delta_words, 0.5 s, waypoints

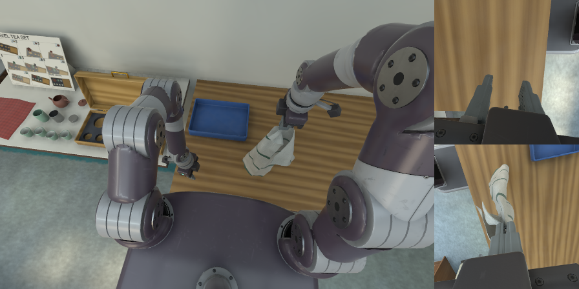R 208 549 358, 0 99 10, 14 -10 99, 3. L -105 909 337, 16 99 0, -32 6 -94, 40. Base. Head 8 62. Camera 1021, 0 88 47, 100 0 0

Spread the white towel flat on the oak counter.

R near 1 tipaway 0 close 3 L right 41 up 49 near 7 tipnear 2 ccw 5 tipright 13 B500500500
